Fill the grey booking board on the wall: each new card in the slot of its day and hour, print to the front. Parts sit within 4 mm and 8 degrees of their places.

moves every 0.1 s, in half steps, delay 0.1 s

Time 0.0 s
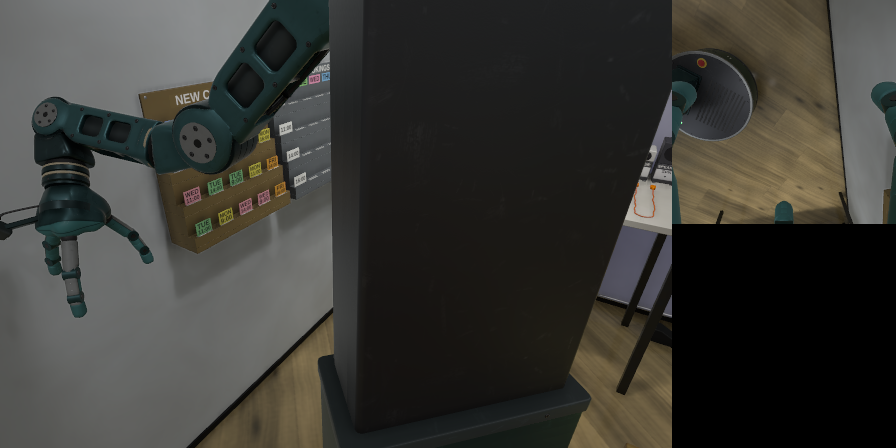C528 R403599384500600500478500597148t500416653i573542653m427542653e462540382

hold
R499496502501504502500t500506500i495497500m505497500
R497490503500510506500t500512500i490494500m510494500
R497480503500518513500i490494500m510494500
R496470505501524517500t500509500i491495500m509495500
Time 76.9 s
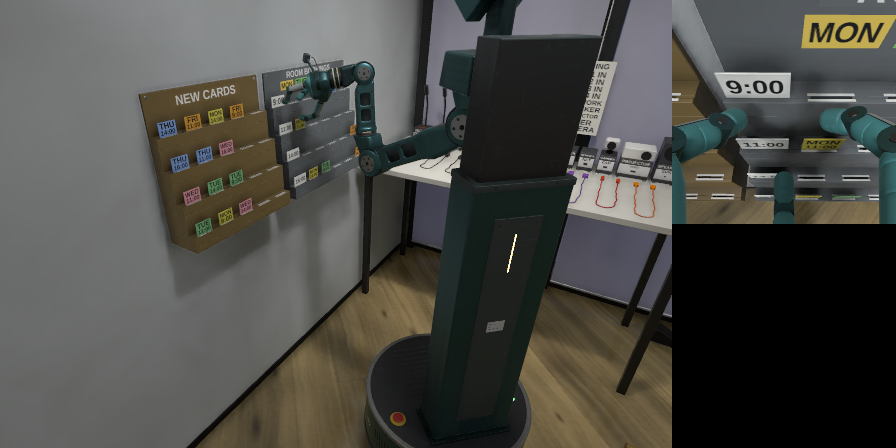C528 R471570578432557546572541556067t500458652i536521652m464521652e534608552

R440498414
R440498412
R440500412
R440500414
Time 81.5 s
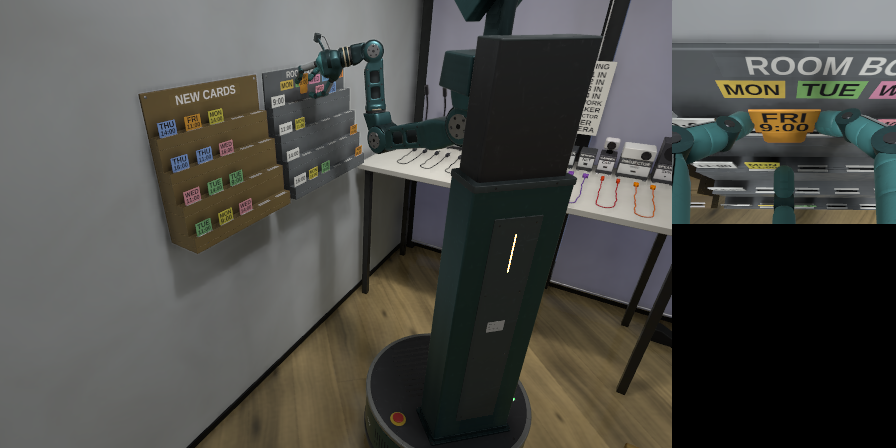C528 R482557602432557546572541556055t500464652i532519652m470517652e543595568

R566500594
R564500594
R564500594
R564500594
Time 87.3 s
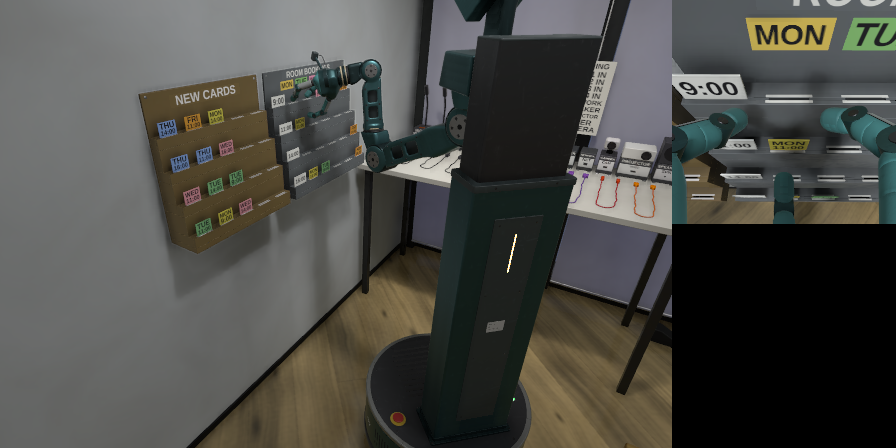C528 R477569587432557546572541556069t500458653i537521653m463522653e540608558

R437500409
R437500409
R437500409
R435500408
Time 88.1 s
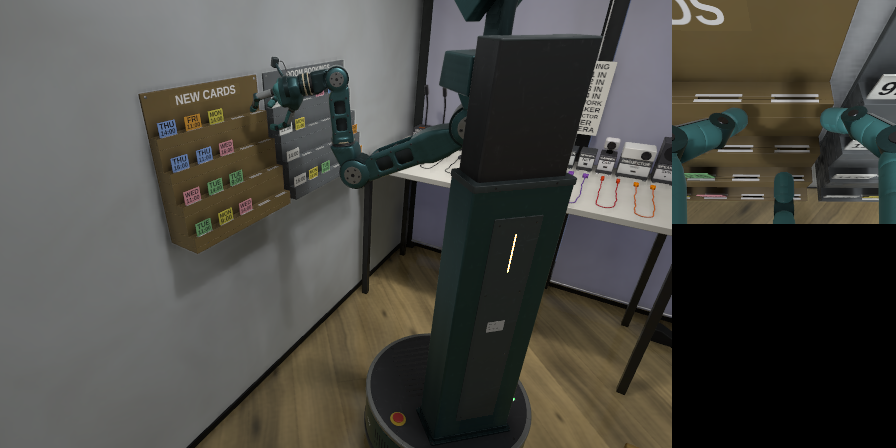C528 R451570549432558546572541556069t500458653i537521653m463522653e519608527

R437500409
R441496418
R443496431
R447500453
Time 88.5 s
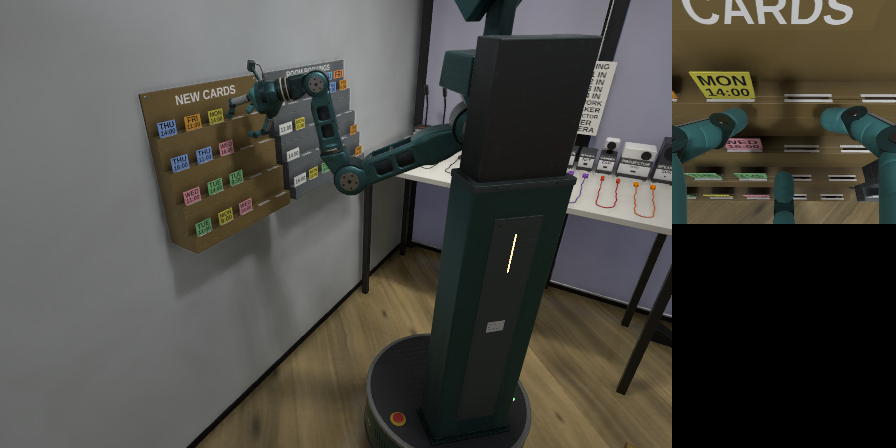C528 R438569531432557546572541556069t500458653i537521653m463522653e514605511

R453502476
R461504497
R468506509
R477506514
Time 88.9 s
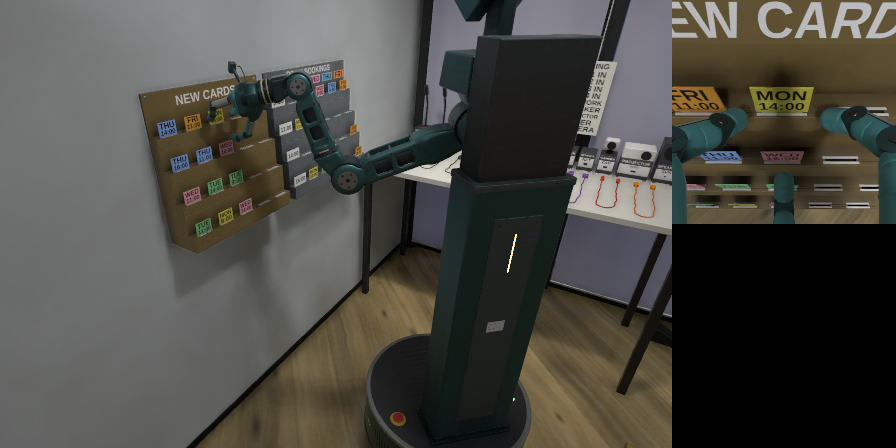C528 R428570524432558546572541556069t500458653i537521653m463522653e512602506

R484502512
R491500508
R497500503
hold
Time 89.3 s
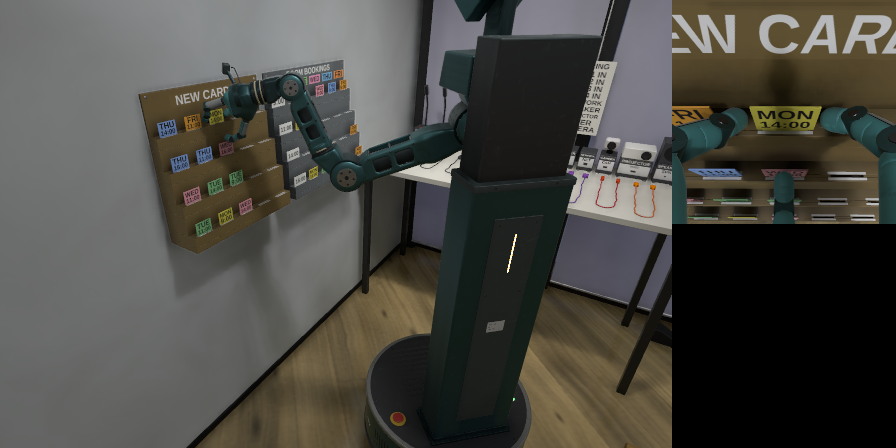C528 R424570527432557546572541556069t500458653i537521653m463522653e511601508

R500500500
hold
hold
Rt500506500i495497500m505497500
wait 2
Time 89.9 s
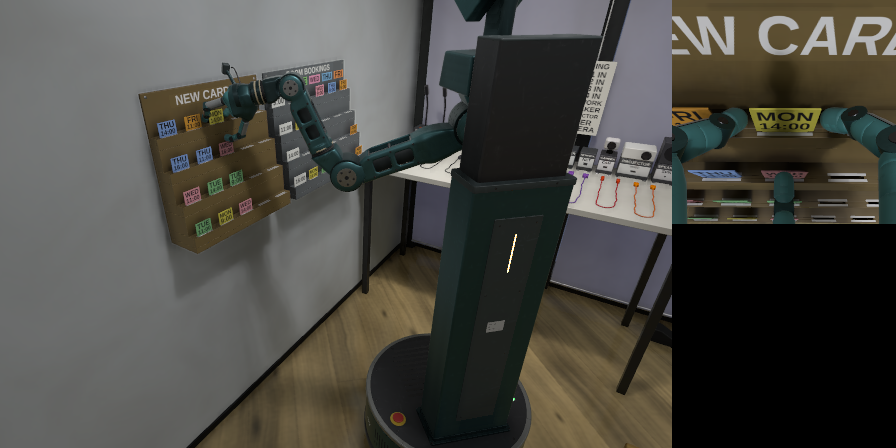C528 R424571527432557546572541556067t500459653i536521653m463521653e511601508

Rt500502499i498499499m503498499
Rt500503499i497498499m503498499
Ri496498499m503498499
R500496500
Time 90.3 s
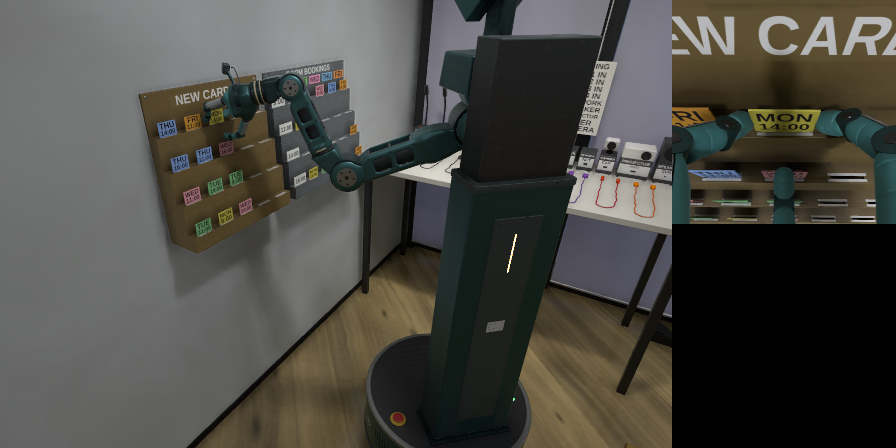C528 R424571527432557546572541556057t500463652i533519652m468518652e511601508

R500490500
R500478500
R500464500
R502454501
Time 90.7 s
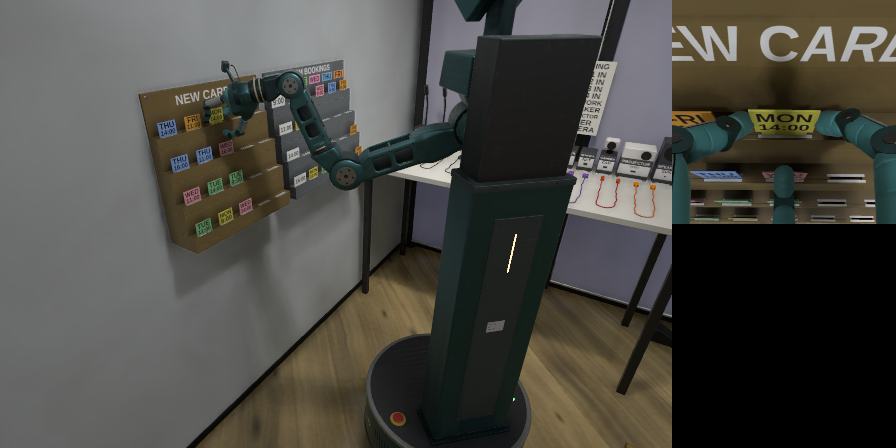C528 R424569527432557546572541556055t500464652i532518652m470517652e511599508

R505450497
R513454500
R524466503
R541490516
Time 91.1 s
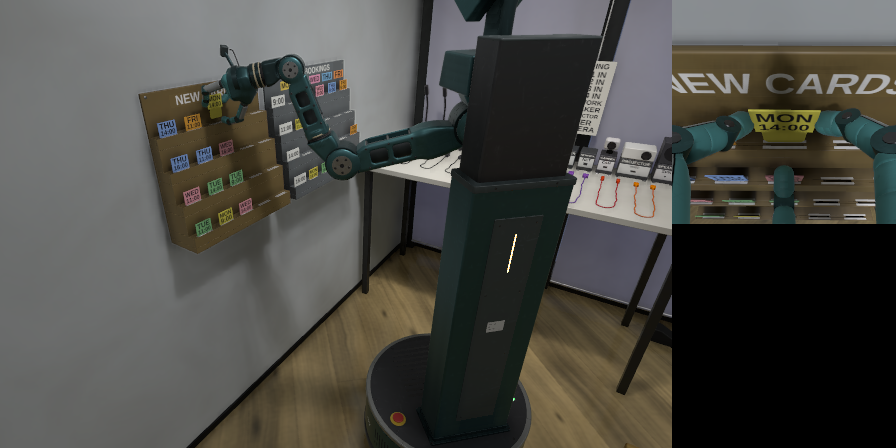C528 R425559527432557546572541556055t500464652i532518652m470517652e508592508

R559516534
R570538552
R575550565
R575556572
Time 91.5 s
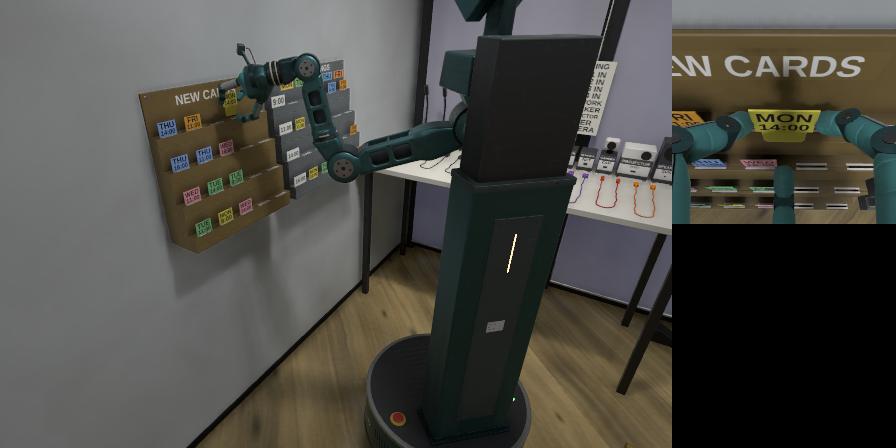C528 R436561533432557546572541556055t500464652i532518652m470517652e511597513

R572556575
R572556575
R572556575
R572554575
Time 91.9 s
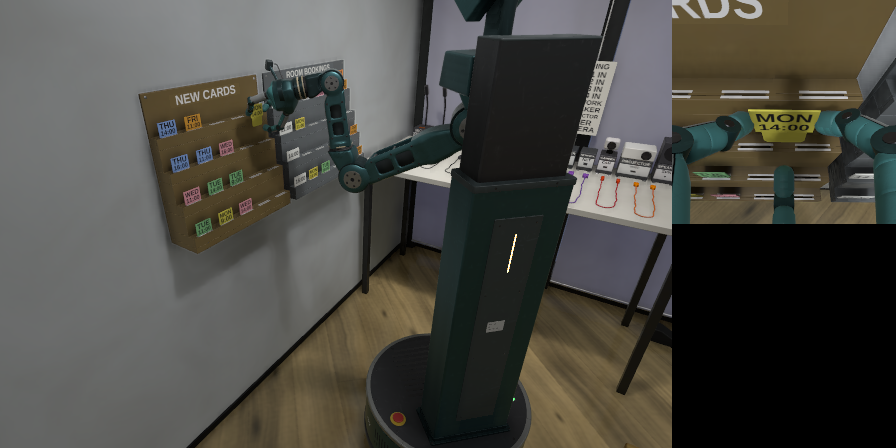C528 R451572548432557546572541556055t500464652i532518652m470517652e520610526

R570554575
R570554575
R569556576
R567554578
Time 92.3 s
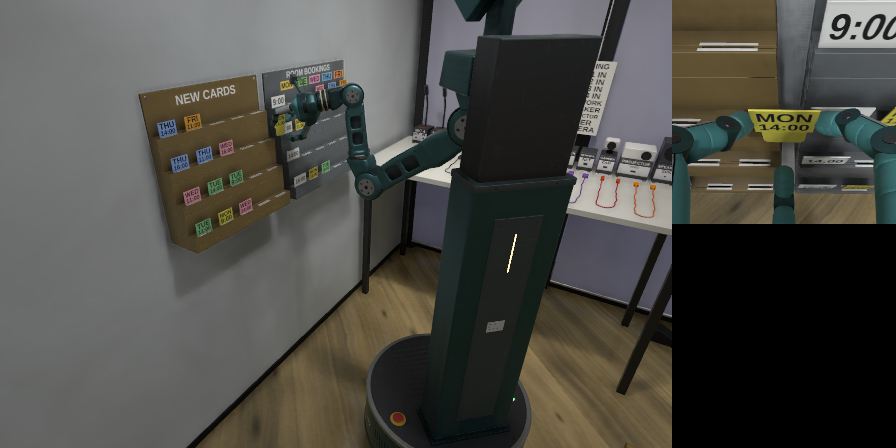C528 R465584563432557546572541556055t500464652i532518652m470517652e534621537

R561550578
R552546573
R539544568
R526538555
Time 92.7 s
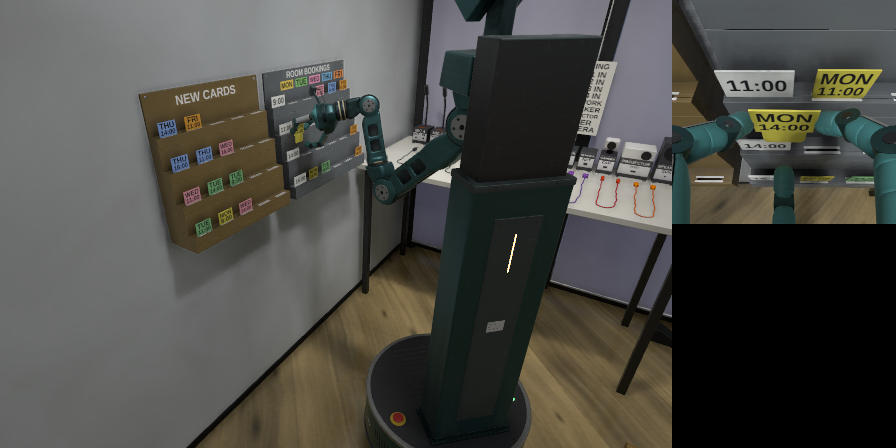C528 R478594579432557546572541556055t500464652i532518652m470517652e548629544

R513530541
R505522524
R502514513
R501508504
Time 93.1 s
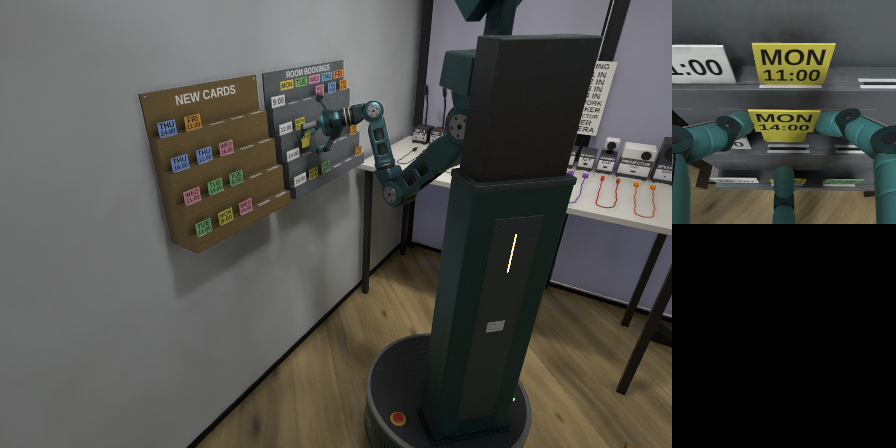C528 R481601588432557546572541556055t500464652i532518652m470517652e555632545

R499504502
hold
hold
R500500500
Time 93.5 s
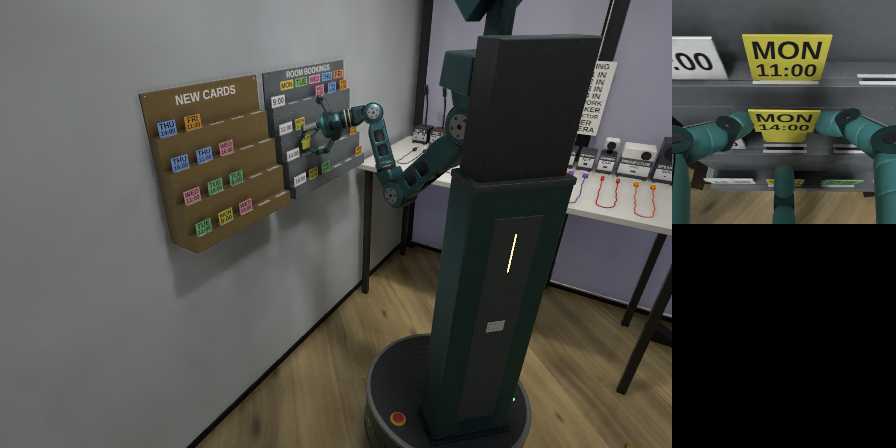C528 R481602589432557546572541556055t500464652i532518652m470517652e555632545

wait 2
R502512501
R504526501
R504530499
R502526499
R500526500
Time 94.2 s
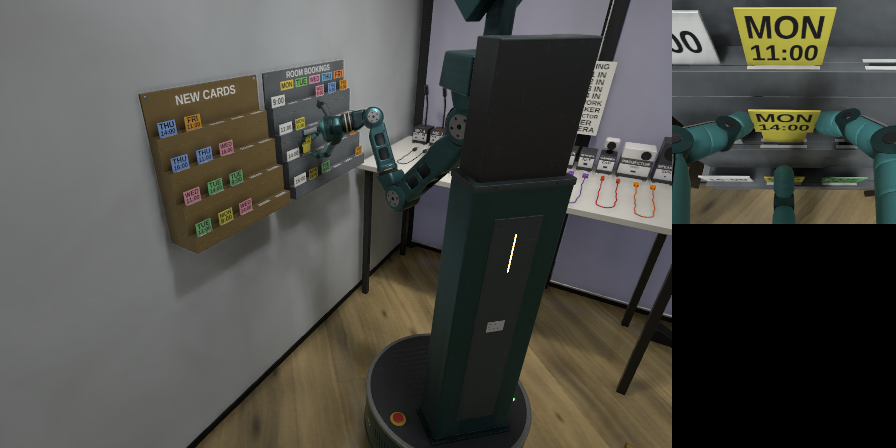C528 R482606589432557546572541556055t500464652i532518652m470517652e557635543

R498528499
R500528500
R502524501
hold
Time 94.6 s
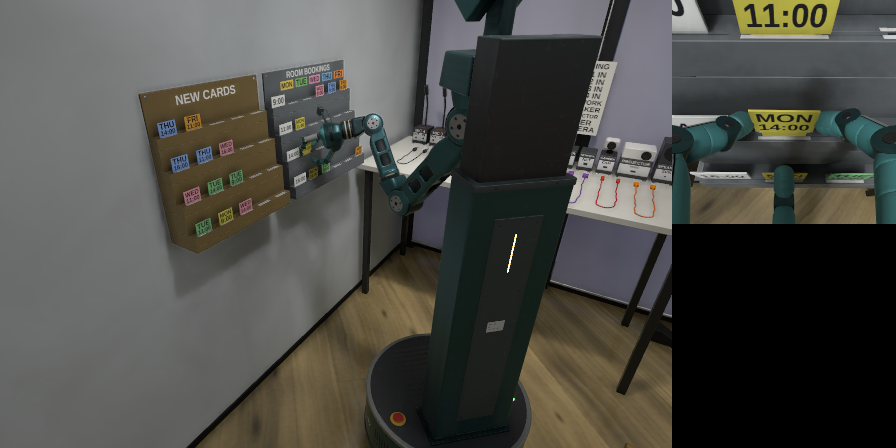C528 R482611589432557546572541556055t500464652i532518652m470517652e559637540

hold
R500500500
hold
Ri498498500
R504500501t500501500i499499500
R508498500t500499500i501500500m499500500
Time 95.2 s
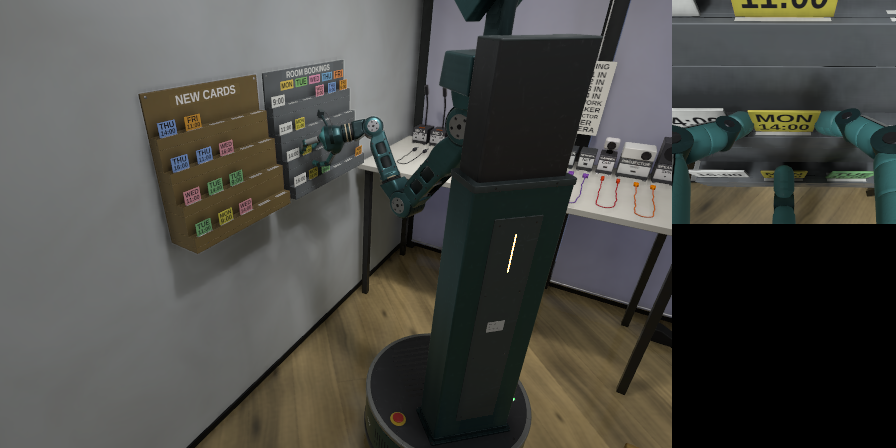C528 R482613589432557546572541556055t500464652i532518652m470517652e560638539

R516494496t500498500i501501500m499501500
R524492488t500498500i502501500m498501500
R528490477t500497500i503502500m496503500
R523492463t500496500i504502500m494503500
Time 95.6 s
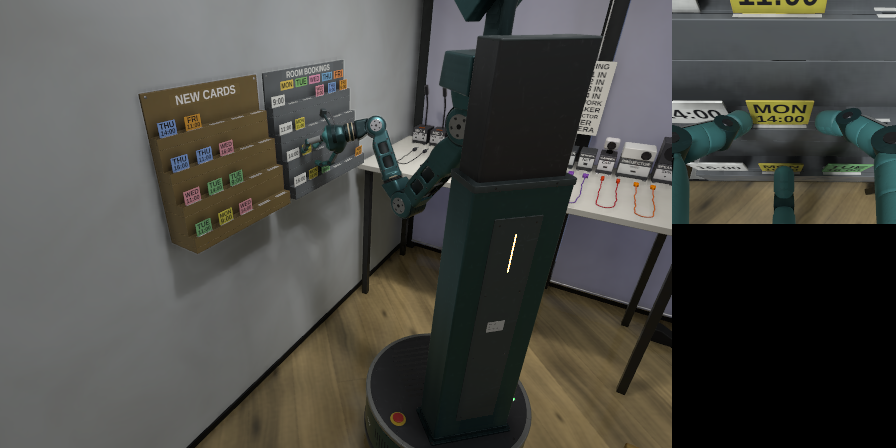C528 R485612588432557546572541556058t500462652i533519653m469518652e561639539

R503496447
R480500432
R456502416
R439502407
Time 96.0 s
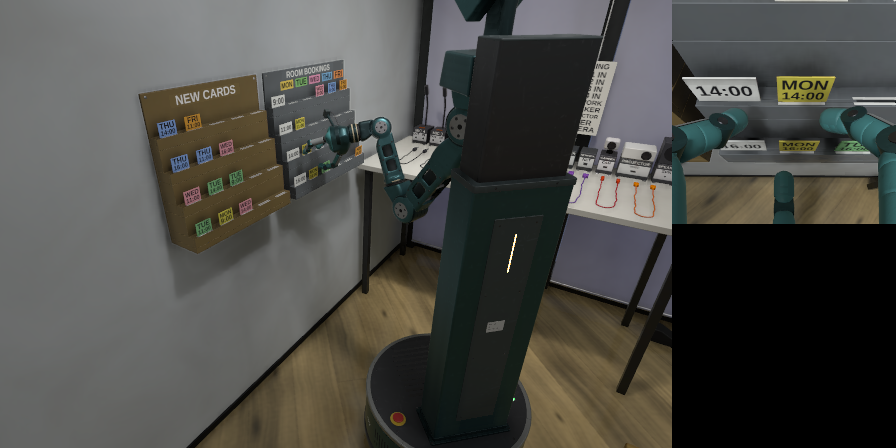C528 R486611578432557546572541556067t500458652i536521653m464521652e562641534

R430502403
R430502403
R430500403
R430500403
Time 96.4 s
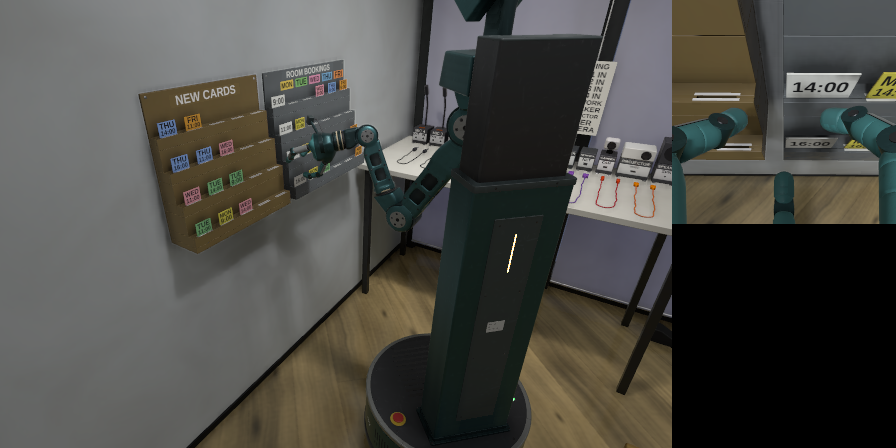C528 R473612558432557546572541556068t500458652i536521653m464521652e555642523

R430502403
R430502403
R430500403
R432500405
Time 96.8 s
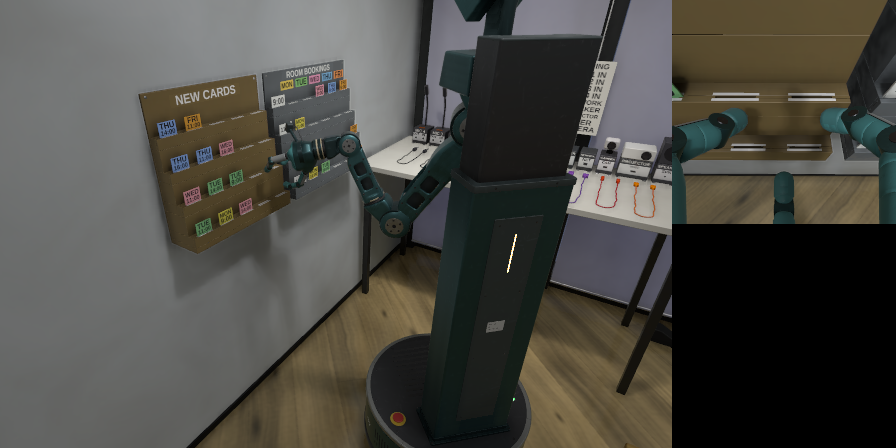C528 R459612538432557546572541556068t500458652i537521653m464521652e547641512

R437498417
R441498431
R447498453
R453502476
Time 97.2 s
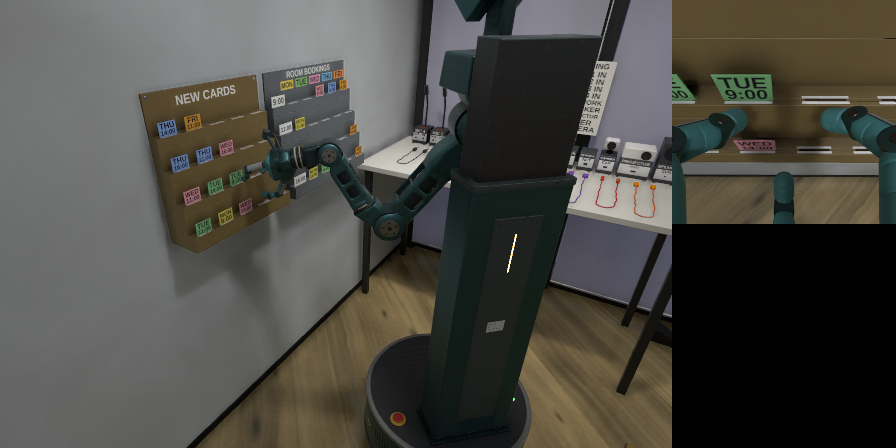C528 R446612521432557546572541556068t500458652i537521653m464521652e540637503

R461506499
R466506509
R475506514
R484502512
